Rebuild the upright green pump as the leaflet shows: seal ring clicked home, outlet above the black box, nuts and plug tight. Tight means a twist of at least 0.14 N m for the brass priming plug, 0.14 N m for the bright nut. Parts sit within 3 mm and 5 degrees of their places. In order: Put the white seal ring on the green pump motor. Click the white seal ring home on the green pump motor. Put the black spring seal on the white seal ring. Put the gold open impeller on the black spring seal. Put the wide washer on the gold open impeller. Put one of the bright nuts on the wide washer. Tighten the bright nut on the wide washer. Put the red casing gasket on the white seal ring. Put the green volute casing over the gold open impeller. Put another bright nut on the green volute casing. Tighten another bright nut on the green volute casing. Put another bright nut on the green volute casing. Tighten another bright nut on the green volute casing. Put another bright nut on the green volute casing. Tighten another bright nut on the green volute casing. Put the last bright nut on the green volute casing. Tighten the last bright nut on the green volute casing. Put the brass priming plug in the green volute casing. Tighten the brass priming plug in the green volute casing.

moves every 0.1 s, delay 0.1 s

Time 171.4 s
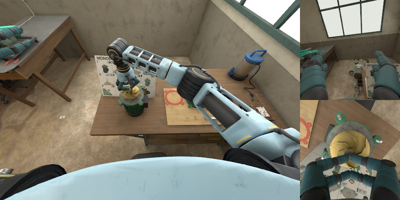C557 R473609342500600500405499469002t519491610i519509610m481504606r481495607e540563305 L388535331489507599599514510112t519566631i519434631m481434631r481566631e388590228

R505500499500530500500t500498500i500502500m500501500r500499500
R502500499t500496500i500504500m500503500r500497500
Rt500496500i500505500r500497499
Ri500503500m500502499r500498499
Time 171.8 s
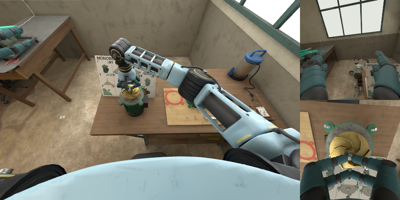C557 R474609342500600500400500495009t519487610i519512610m481507607r481492607e541564305 L388535331489507599599514510112t519566631i519434631m481434631r481566631e389590229

Ri500501500
hold
Rt500501500m500502501r500498501
Rm500503502r500497502
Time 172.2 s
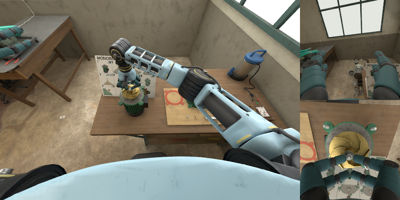C557 R474610342500600500400500495011t519487610i519514610m481510607r481490607e541564305 L388535331489507599599514510112t519566631i519434631m481434631r481566631e389590229

Rt500501499i500499499r500497502
Rm500503502
hold
R501499499500497500500r500499501
R499499499501487500500
R497499498501475500500
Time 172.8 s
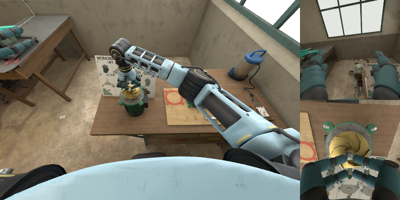C557 R474610342500600500400500493009t519487609i519513609m481512608r481488609e541563305 L388535331489507599599514510112t519566631i519434631m481434631r481566631e389590229

R496499497500466500500
R495499496500463500500
R497499497500472500500
Rt500505500i500495500m500496500r500505500
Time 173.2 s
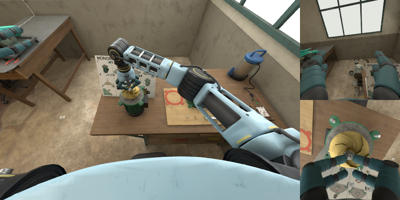C557 R472609342500600500408500460009t519487609i519513609m481512609r481488609e540562305 L388535331489507599599514510112t519566631i519434631m481434631r481566631e389590229

hold
Rt500503500i500495500m500495500r500505500
Rt500499499i500495500m500495500r500505500
Ri500500499m500496501
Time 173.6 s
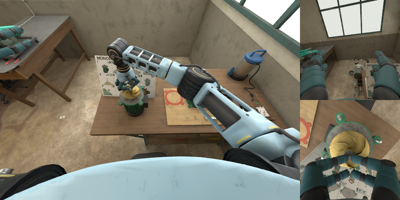C557 R472609342500600500412500452004t519489610i519510609m481509609r481492609e539562305 L388535331489507599599514510112t519566631i519434631m481434631r481566631e388590229

Rt500505496i500495496m500496497r500505496
Rt500513491i500486488m500487488r500514487
Rt500518485i500479478m500481477r500520476
Rt500518483i500477474m500480476r500520475
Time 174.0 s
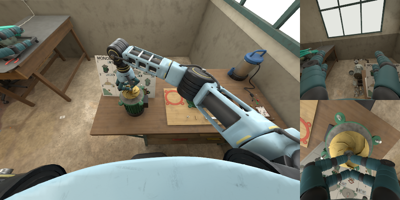C557 R472609342500600500412500452003t519489609i519509609m481506608r481495608e539562305 L388535331489507599599514510112t519566631i519434631m481434631r481566631e389590229

Rm500481478r500519477
hold
Rr500519479
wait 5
R502500499500505500500
R503500499500511500500
R503500500500516500500
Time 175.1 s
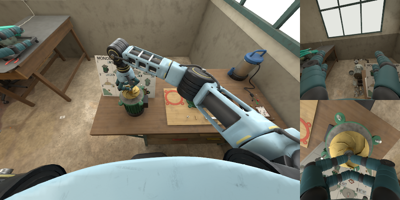C557 R472609342500600500411500454003t519489609i519509609m481505606r481496607e539562305 L388535331489507599599514510112t519566631i519434631m481434631r481566631e389590229

R504500500500518500500
R504500500500518500500
R504499499501519500500
R504499499501519500500
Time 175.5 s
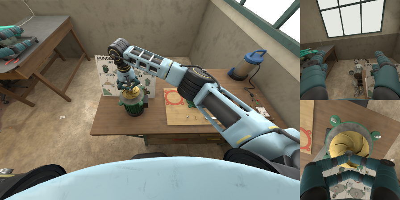C557 R473609342500600499405500469002t519489609i519508609m481505606r481496607e540562305 L388535331489507599599514510112t519566631i519434631m481434631r481566631e389590229

R504500499500519500500
R504500499500520500500
R504500499500519500500
R504500500500514500500t500513489i500481478m500481479r500520478
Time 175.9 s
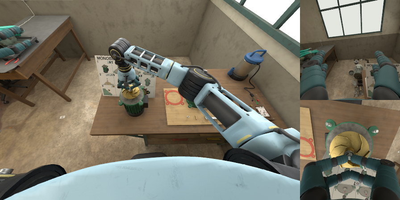C557 R474609342500600500400500492000t519495604i519504606m481505606r481496607e541563305 L388535331489507599599514510112t519566631i519434631m481434631r481566631e389590229

Rt500512491i500482481m500480479
hold
Ri500482480
hold
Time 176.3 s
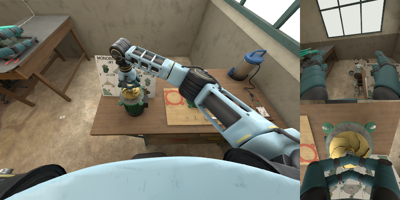C557 R474609342500600500400500501000t519495605i519504606m481505606r481496607e541563305 L388535331489507599599514510112t519566631i519434631m481434631r481566631e389590229

Ri500481479
Rt500511490i500482479m500481479r500519478
Rt500507494i500488486m500487486r500513485
R501500498500501500500t500498500i500500497m500499496r500501496
Rt500491504i500510502m500509502r500490502
Rt500490504i500511503m500510503r500489503
hold
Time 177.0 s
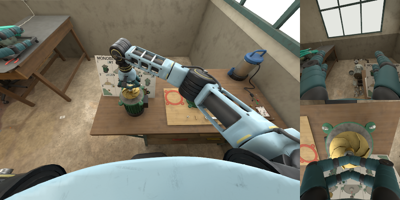C557 R474610342500600500400500502002t519490607i519509607m481509606r481492607e541563305 L388535331489507599599514510112t519566631i519434631m481434631r481566631e389590229

R502499499t500497501m500504502
Ri500501501r500499501
Rt500501500
R501499499501497500500i500499500m500499500r500501500
